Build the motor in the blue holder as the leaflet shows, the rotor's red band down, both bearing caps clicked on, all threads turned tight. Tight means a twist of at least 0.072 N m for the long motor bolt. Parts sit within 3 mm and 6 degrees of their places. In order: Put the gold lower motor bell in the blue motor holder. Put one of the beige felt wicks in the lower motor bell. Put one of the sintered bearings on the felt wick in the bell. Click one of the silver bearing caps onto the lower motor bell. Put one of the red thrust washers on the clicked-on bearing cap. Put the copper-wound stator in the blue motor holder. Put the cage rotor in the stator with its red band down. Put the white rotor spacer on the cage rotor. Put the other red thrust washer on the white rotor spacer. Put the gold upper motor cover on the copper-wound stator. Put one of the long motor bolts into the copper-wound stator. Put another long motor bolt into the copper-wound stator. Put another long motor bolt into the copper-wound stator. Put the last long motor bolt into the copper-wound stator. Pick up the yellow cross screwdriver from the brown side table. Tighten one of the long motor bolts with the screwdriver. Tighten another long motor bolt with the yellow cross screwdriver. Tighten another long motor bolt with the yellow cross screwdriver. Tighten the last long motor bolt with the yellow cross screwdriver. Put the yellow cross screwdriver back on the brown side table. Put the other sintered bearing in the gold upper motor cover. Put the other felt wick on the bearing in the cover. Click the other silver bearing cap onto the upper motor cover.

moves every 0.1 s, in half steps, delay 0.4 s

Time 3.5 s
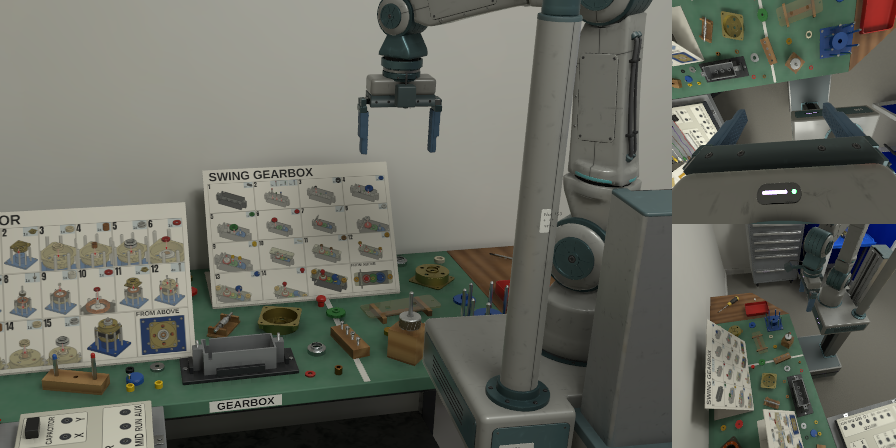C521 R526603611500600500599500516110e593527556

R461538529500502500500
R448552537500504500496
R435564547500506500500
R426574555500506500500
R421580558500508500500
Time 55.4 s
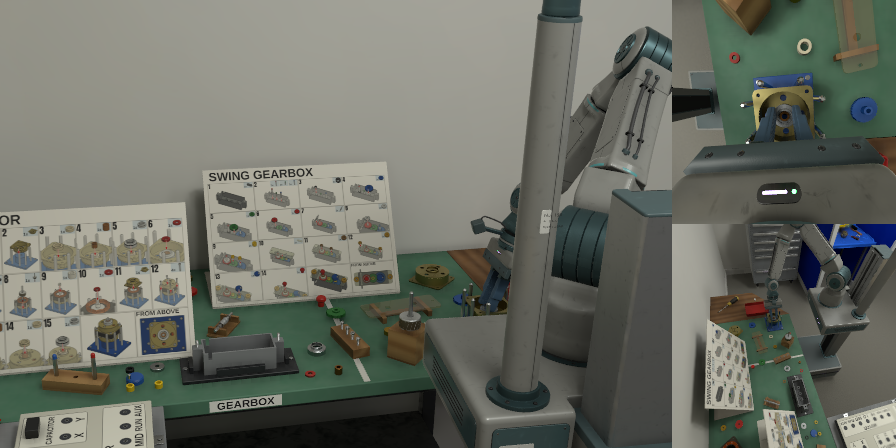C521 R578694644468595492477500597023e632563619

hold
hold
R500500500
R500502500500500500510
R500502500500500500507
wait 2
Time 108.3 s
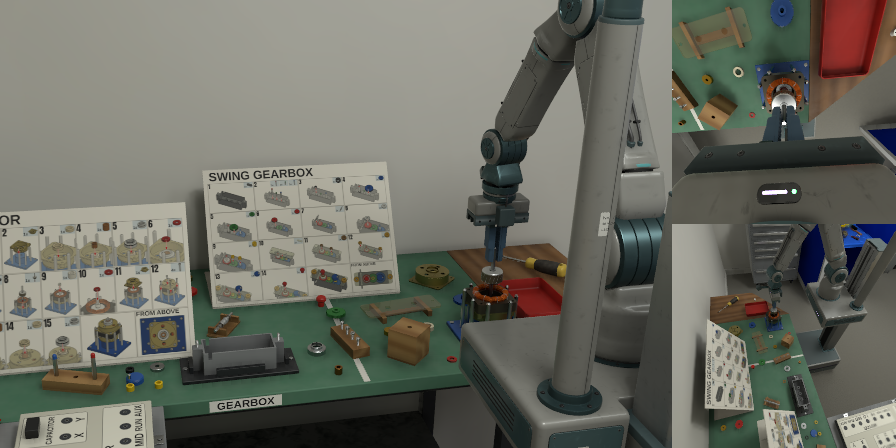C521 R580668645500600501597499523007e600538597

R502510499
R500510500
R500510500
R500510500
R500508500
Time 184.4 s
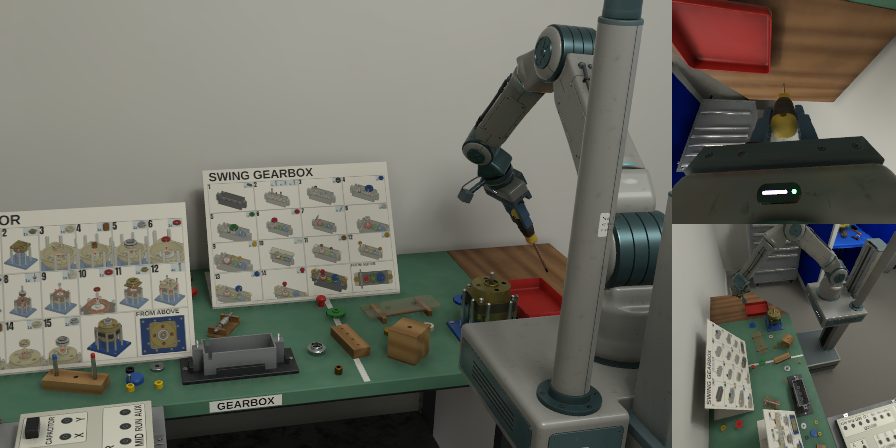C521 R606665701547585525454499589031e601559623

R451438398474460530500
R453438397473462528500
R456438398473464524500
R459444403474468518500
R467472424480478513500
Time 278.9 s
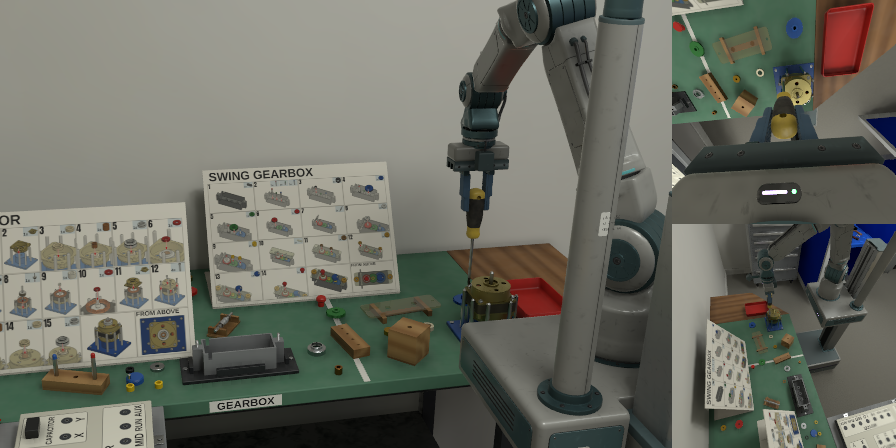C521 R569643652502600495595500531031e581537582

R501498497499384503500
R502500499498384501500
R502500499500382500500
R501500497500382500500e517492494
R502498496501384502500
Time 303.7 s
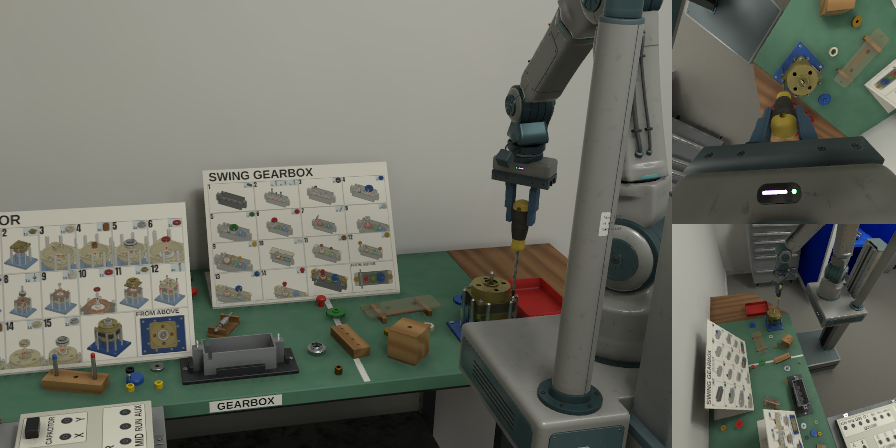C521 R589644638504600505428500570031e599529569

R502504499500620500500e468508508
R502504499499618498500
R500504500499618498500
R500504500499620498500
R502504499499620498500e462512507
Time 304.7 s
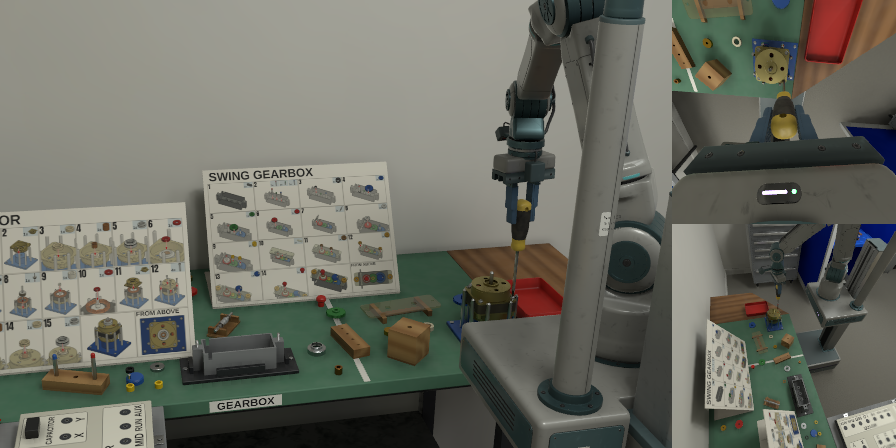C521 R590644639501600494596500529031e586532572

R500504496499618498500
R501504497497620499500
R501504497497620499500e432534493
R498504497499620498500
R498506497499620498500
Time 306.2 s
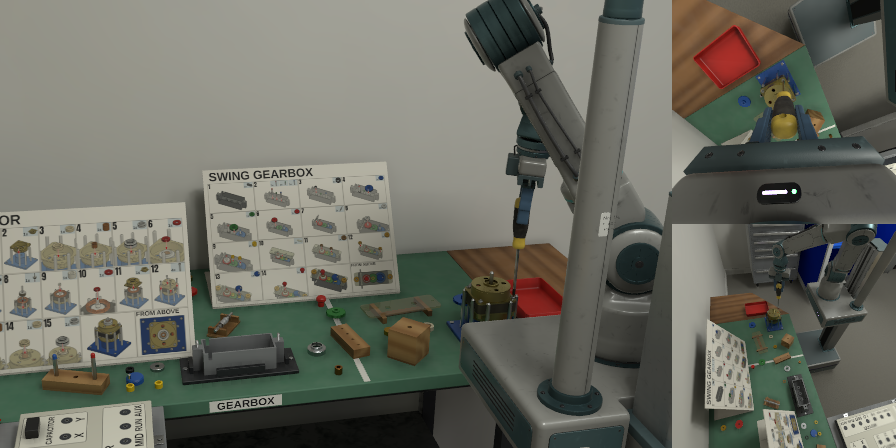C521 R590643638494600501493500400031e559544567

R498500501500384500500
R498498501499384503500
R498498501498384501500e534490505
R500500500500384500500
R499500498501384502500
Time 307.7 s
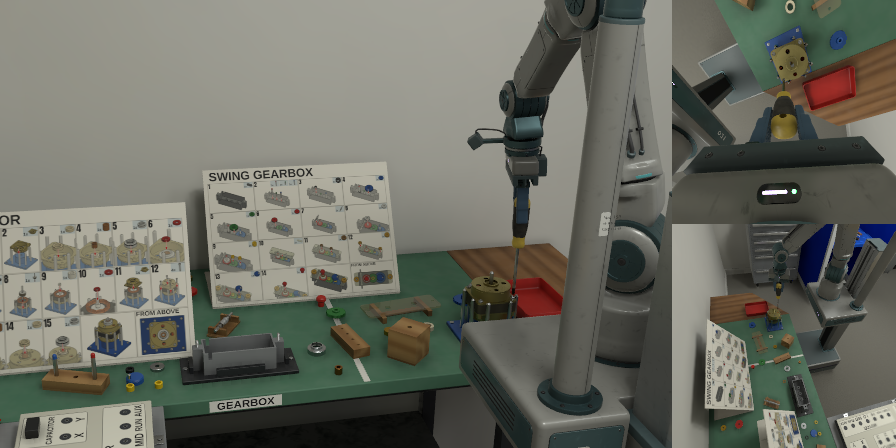C521 R589643638507600500496500600031e595530570

R500508500500432500500
R500514500500476500500
hold
R500504500498500501500
hold
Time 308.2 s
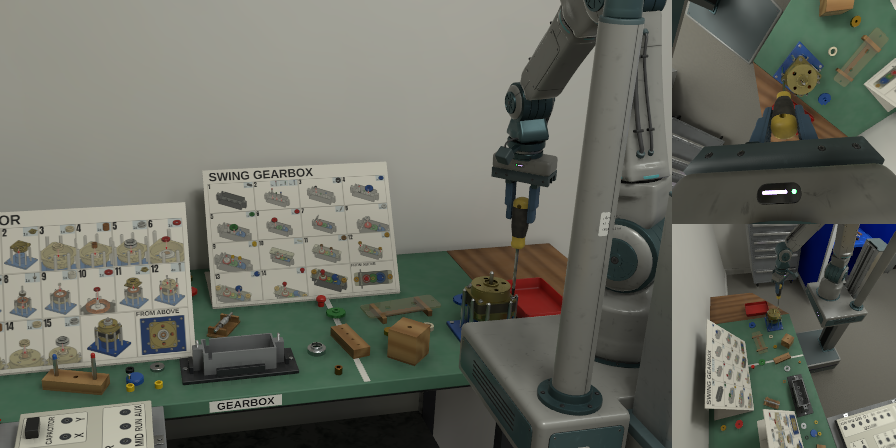C521 R589643638503600506412500548031e601529568

hold
R499504498500548500500e484504501
R499504498502598499500
R498504501501618497500
R501504502500620500500
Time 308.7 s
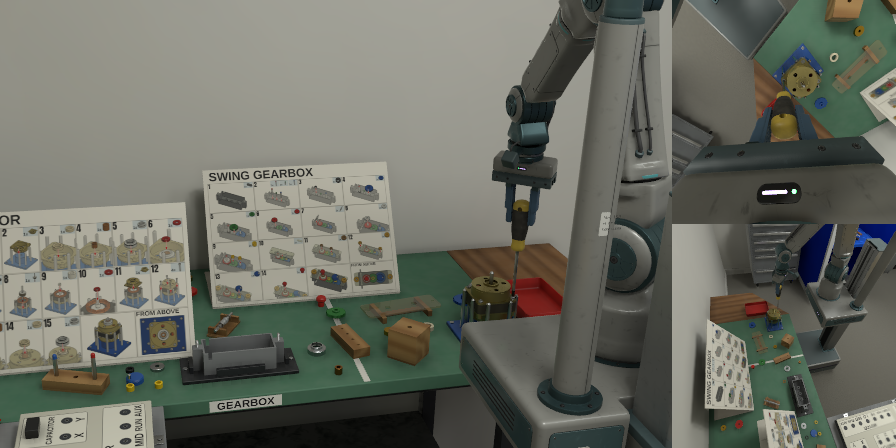C521 R589645638503600506410500544031e601529569

R501504502500620500500e465508512
R500504500500620500500
R500504500499620498500
R501504502499620498500e461512510
R500504500499620498500
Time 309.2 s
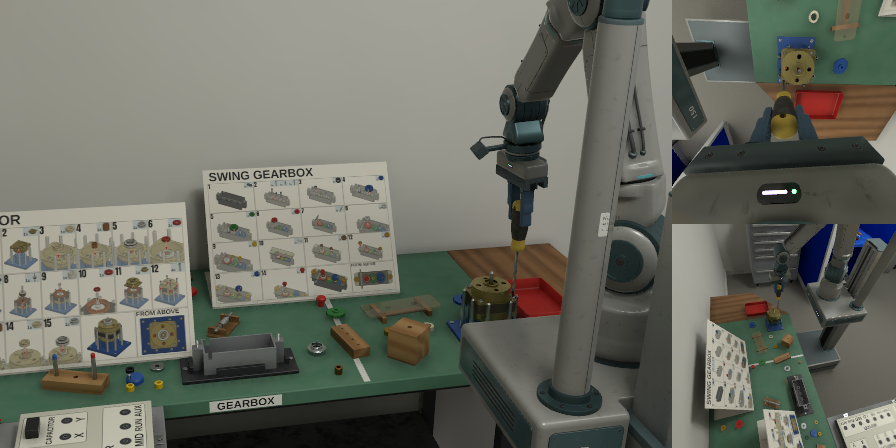C521 R589645638507600502477500597031e596530570

R500504500499620498500e458512507
R502504499499620498500
R502504499499620498500
R502504499499620498500e456516501
R501504497499620498500
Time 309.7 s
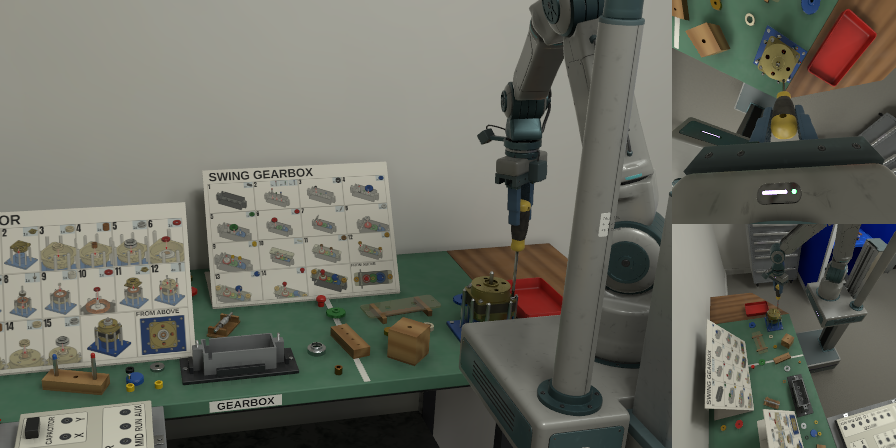C521 R589645639505600495576500565031e587532572

R501504497499620498500e450520498
R501504497497620499500
R501504497497620499500
R499504498499620498500e435534493
R498504497499620498500
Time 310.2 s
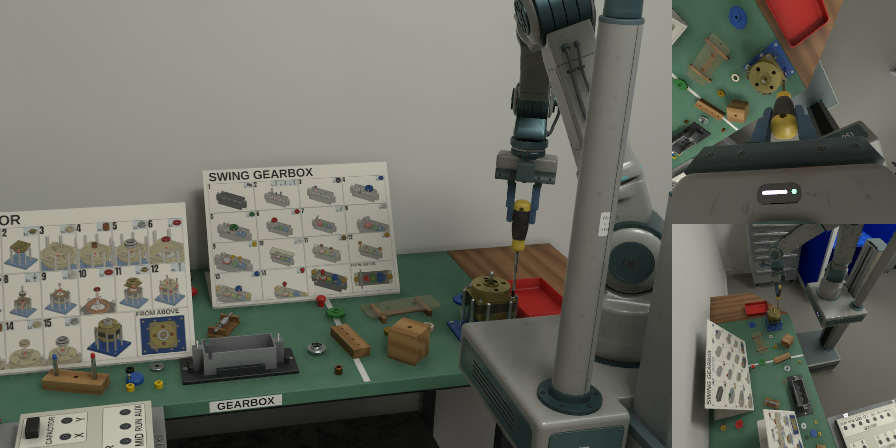C521 R590645639497600494593500463031e577535572

R498504497499620498500
R499504498497620499500e423552493
R499504498497612499500
R499496498499572498500
R499490498499520498500
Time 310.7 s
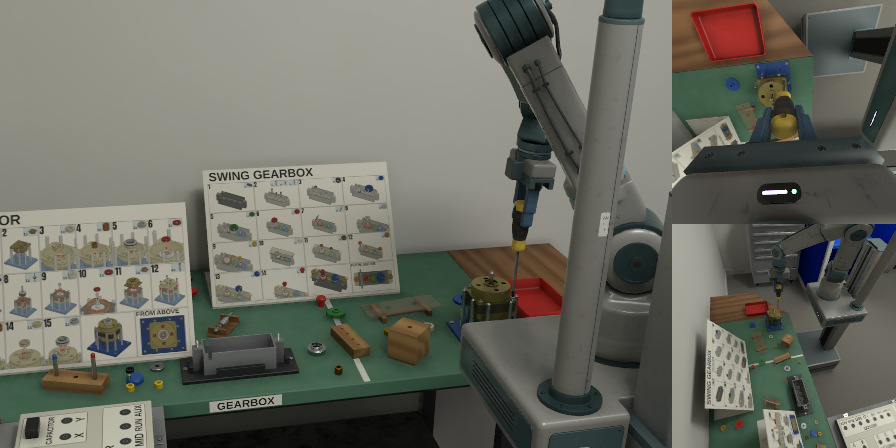C521 R590645638493600500510501401031e563542570

R502490499498458501500
R501494502499410503500
R501498502501388502500
R501498502501384502500e566458508
R498498501500382500500
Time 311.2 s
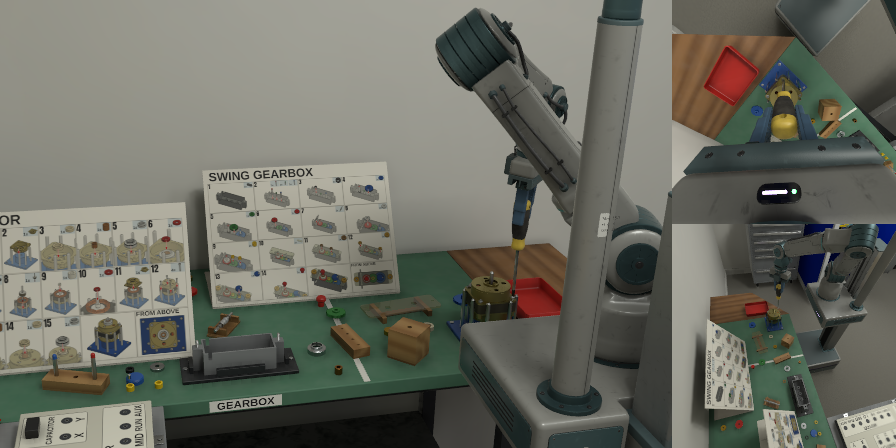C521 R590643638494600503454500411031e550551567

R499500503500382500500
R498500501501384502500
R498498501501384502500e549478507
R498498501500384500500
R498500501500384500500
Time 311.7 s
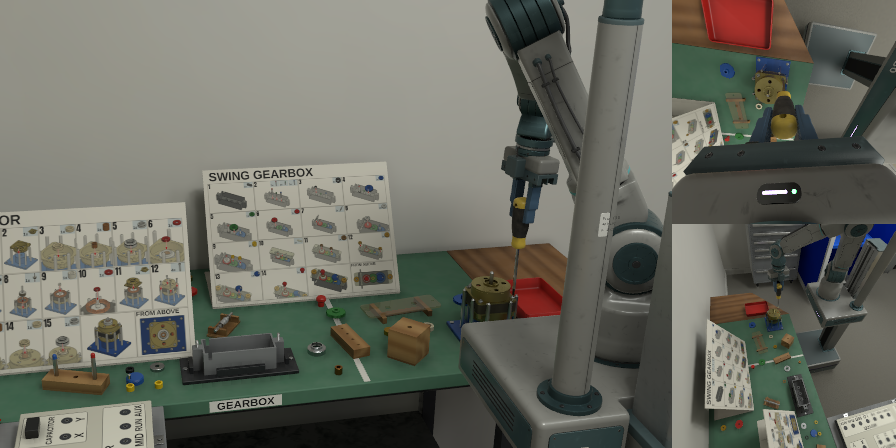C521 R590643639495600495563499422031e570538570

R500500500498384501500
R501498497498384501500e534490498
R499498498501384502500
R497500499501384502500
R500500500500384500500
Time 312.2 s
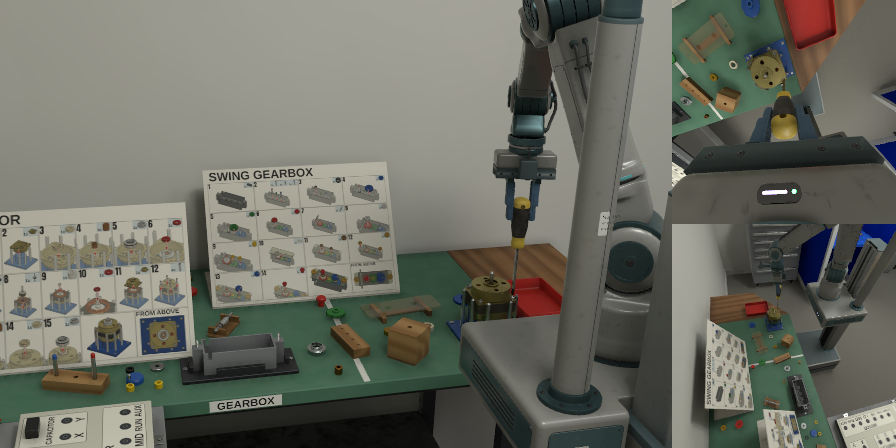C521 R589643639501600493600500508031e581534572

R501500497500384500500e527492490
R499498498500382500500
R499498498500382500500
R502500499498384501500
R502500499498384501500
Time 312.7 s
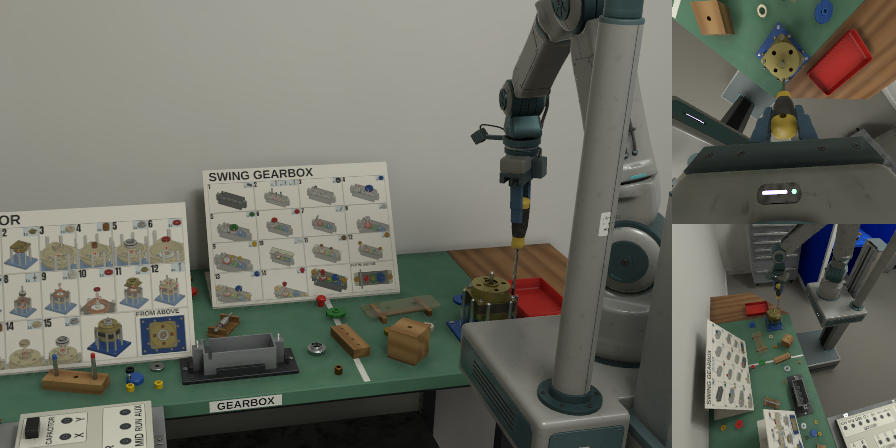C521 R589643639507600497540500592031e590531571

R502498499501384502500
R502500499501392502500
R502508499500432500500
R500514500500474500500
hold
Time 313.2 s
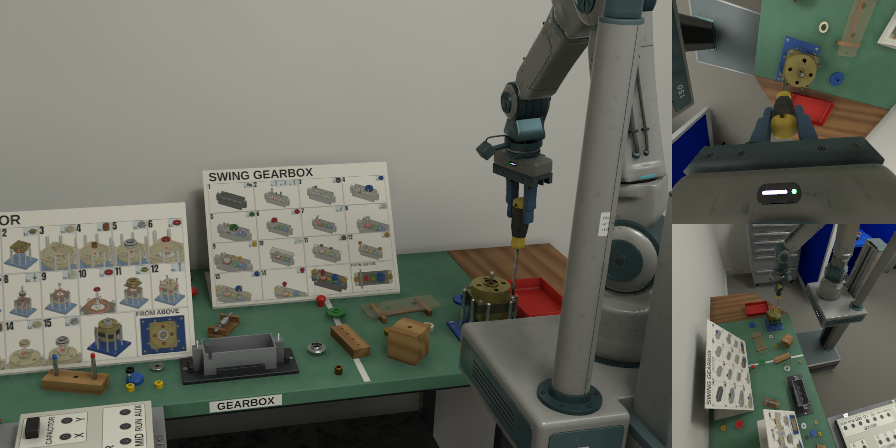C521 R589643638506600505437500578031e598529569

hold
R500504500500548500500
R498504501500598500500e469506507
R498504501499618498500
R498504501499618498500
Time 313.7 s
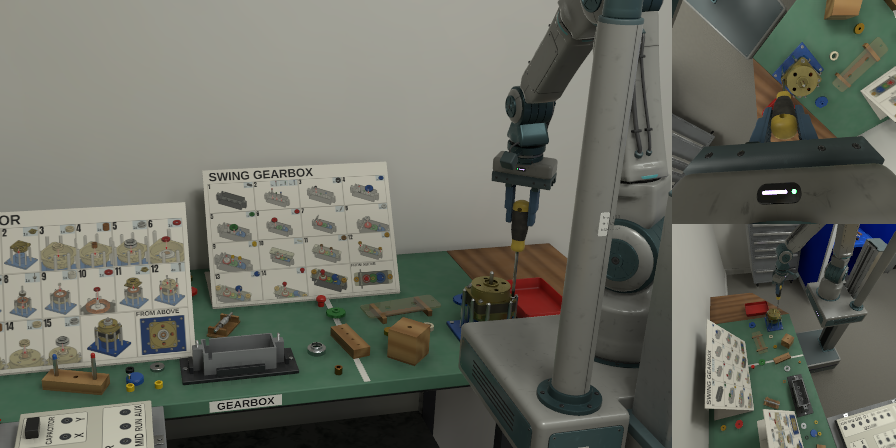C521 R589645638503600507411500546031e600529568

R500504500500620500500
R500504500499620498500
R500504500499620498500e455514511
R500504500499620498500
R502504499499618498500
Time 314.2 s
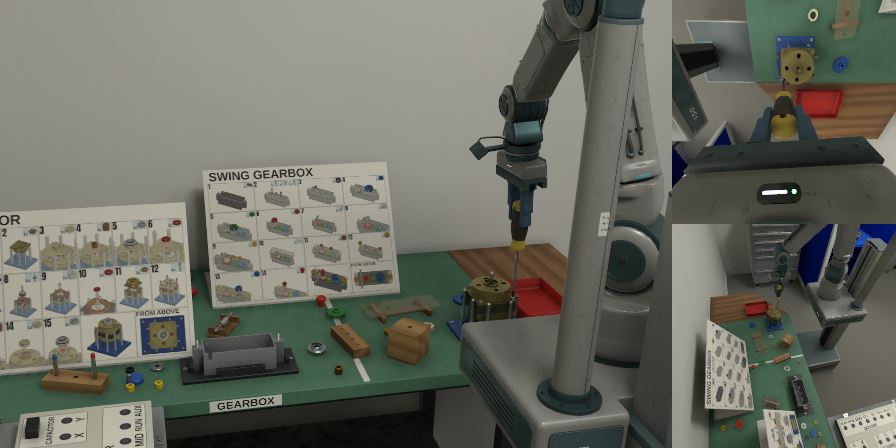C521 R589645638508600502479500598031e594530570

R502504499499618498500e454516509
R502504499499620498500
R499506498499620498500
R499506498497620499500e452520506
R502506499497620499500
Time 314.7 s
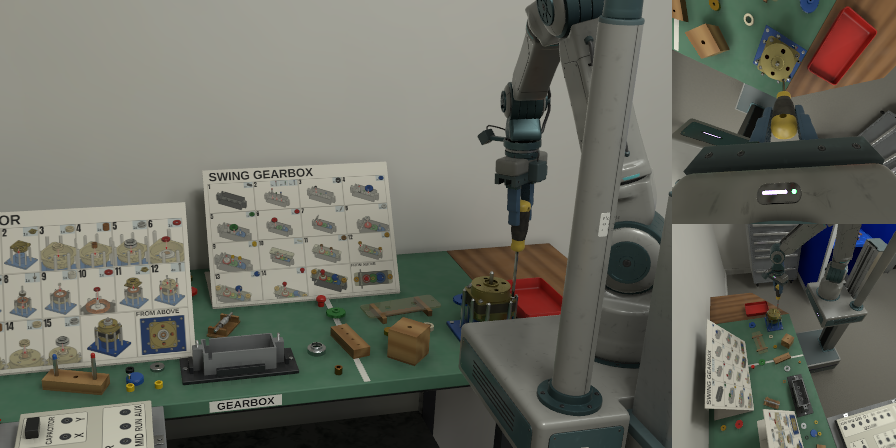C521 R589645639505600494577500564031e585533572

R499506498497620499500e446524500
R500506496499618498500
R500506496499618498500e440530495
R499506498497620499500
R499506498497620499500
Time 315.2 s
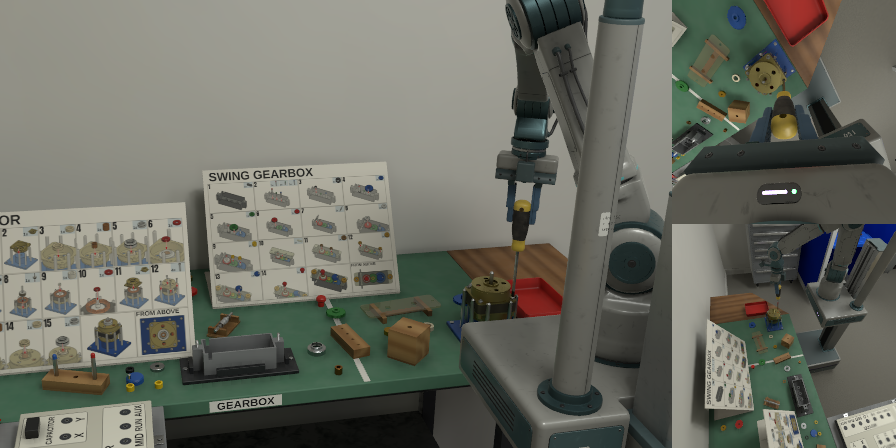C521 R590645639496600493587500451031e572538572

R499506498497620499500e427550496
R498506497499620498500
R498504497499612498500
R499498498497570499500
R500492500497518499500
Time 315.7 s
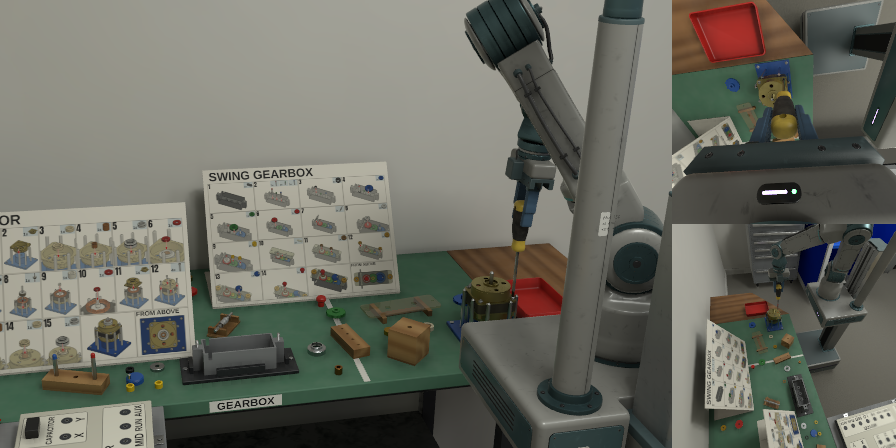C521 R590645639491600500508500400031e560544570

R500492500497458499500
R500494500498410501500
R501496502501388502500e565450507
R501498502501384502500
R498500501501382502500
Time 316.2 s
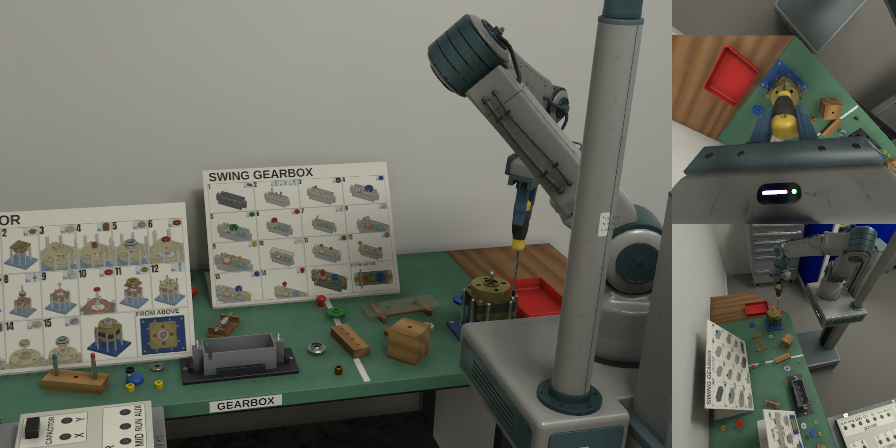C521 R590644638493600503460500408031e549552568

R498498501501382502500
R501498502501384502500e554472507
R500498500500384500500
R498500501500384500500
R498500501500384500500
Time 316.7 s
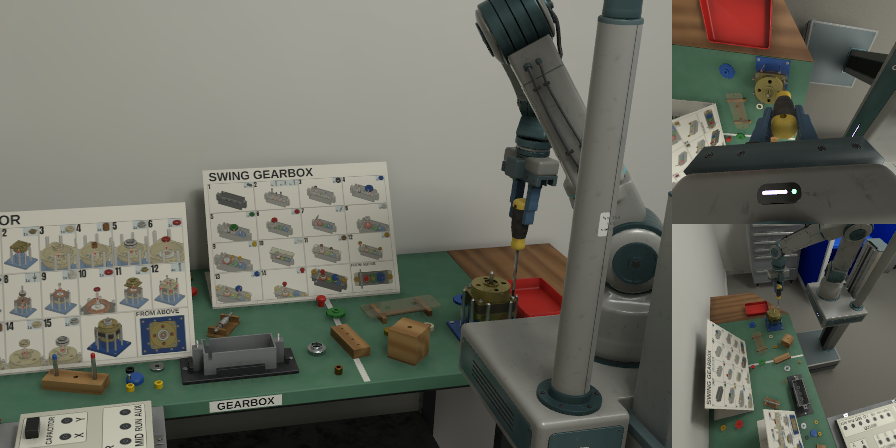C521 R590644639493600496552500415031e564542570

R500500500498384501500e539486499
R499498498500384500500
R499498498501384502500e536486494
R500498500501382502500
R500500500500382500500
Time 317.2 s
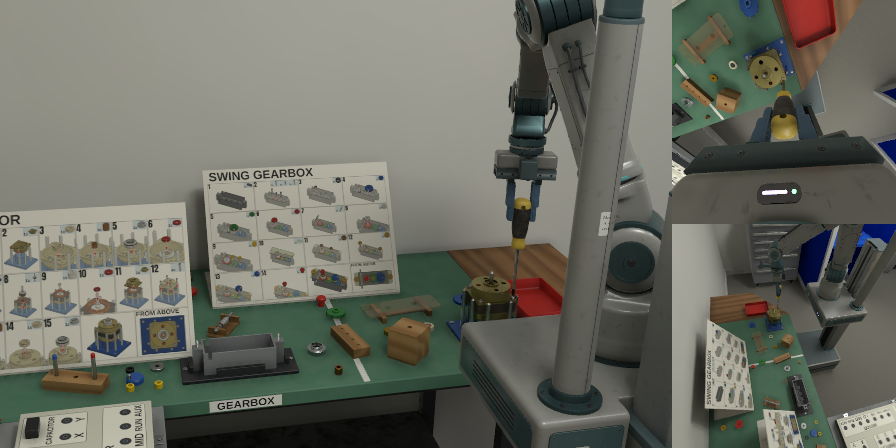C521 R590644639502600492599500517031e580535572

R499500498500384500500
R501500497500384500500
R501500497500384500500
R499500498498384501500
R500498500498384501500
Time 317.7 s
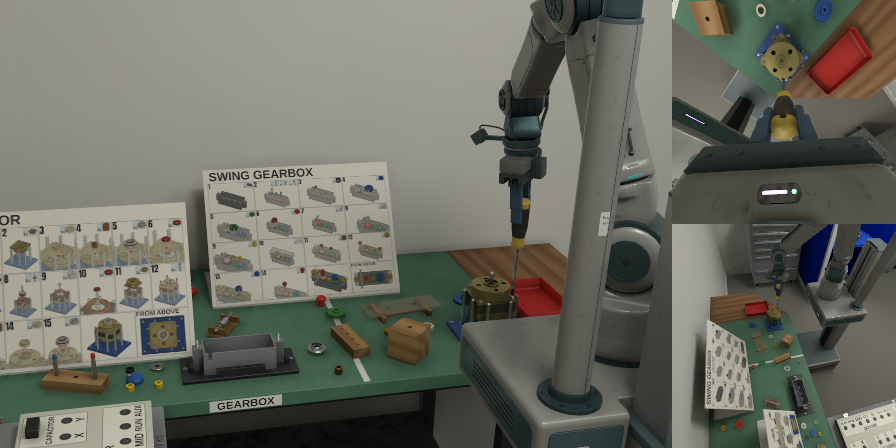C521 R589643639508600497541500591031e588532571

R502498499500384500500
R502500499501390502500
R500508500501430502500
R500514500e487504506
hold
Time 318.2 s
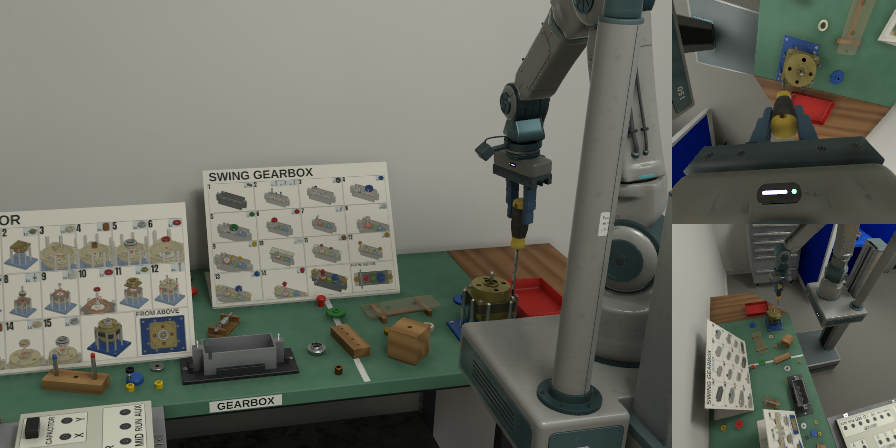C521 R589643638506600506431500572031e599529568

R499504498500500500500
hold
hold
R500504500500550500500
R498504501500598500500
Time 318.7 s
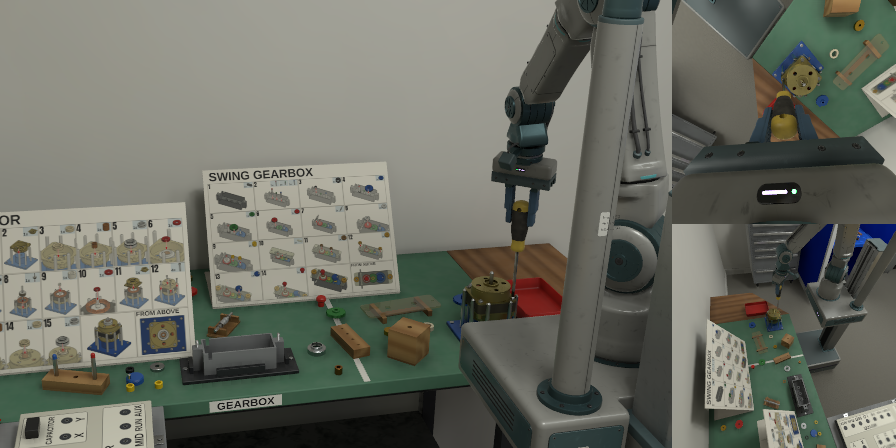C521 R589645638504600508412500547031e599529568

R498504501499618498500
R498504501499618498500
R500504500500620500500e457512510
R500504500502620499500
R500504500499620498500
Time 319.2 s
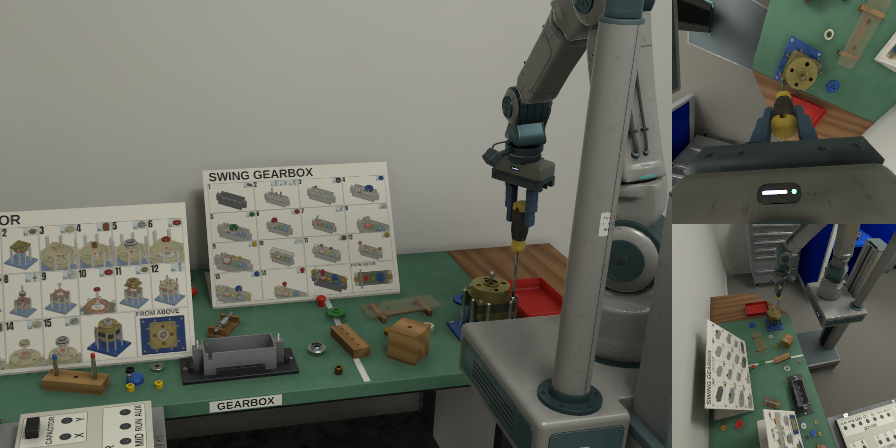C521 R589645638507600505441500581031e597529569

R500504500499620498500e452516513
R502504499499620498500
R500504500499620498500
R502504499499622498500e451520509
R502504499499620498500
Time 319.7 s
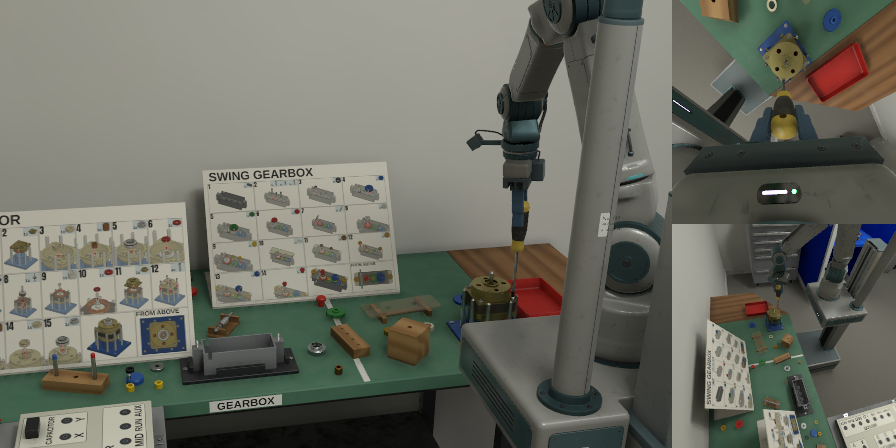C521 R589645639507600496553500585031e585533572

R499504498499620498500
R499506498499620498500e447524505
R501506497497620499500
R501506497497620499500e443530500
R499506498497620499500
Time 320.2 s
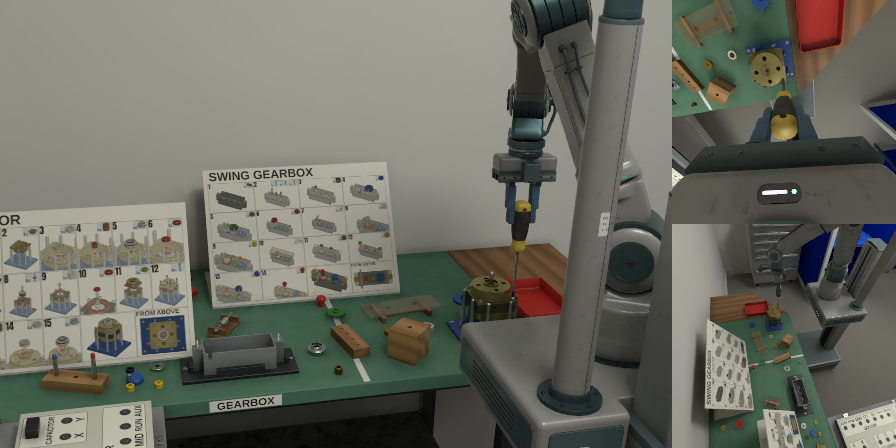C521 R590645639500600492600500503031e576536573

R499506498499620498500
R498506497499620498500e433544494
R499506498499620498500
R499506498497620499500
R499504498497614499500e434558496
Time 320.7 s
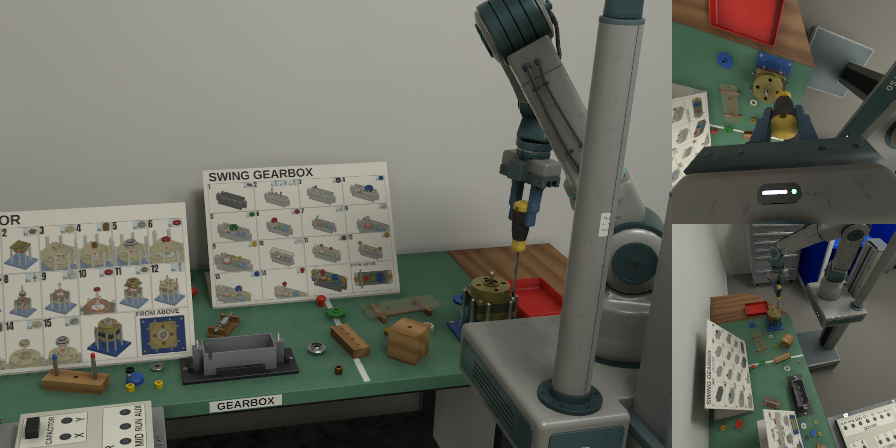C521 R590645639492600496549500413031e563542572

R499498498499572498500
R499492498499520498500
R500490500498458501500
R502494499499410503500
R501498502499388503500e564448508
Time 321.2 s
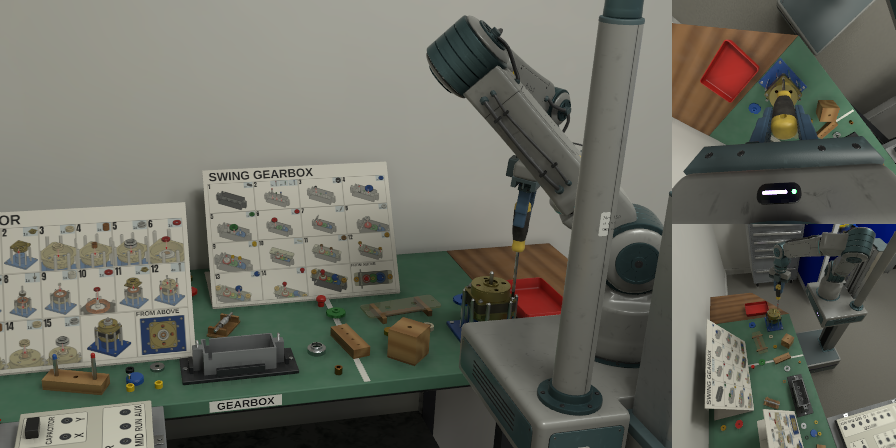C521 R590645638492600505450500414031e547554569

R499498503500384500500
R498498501500382500500
R500498500501382502500
R500500500501384502500e554468507
R498500501500384500500
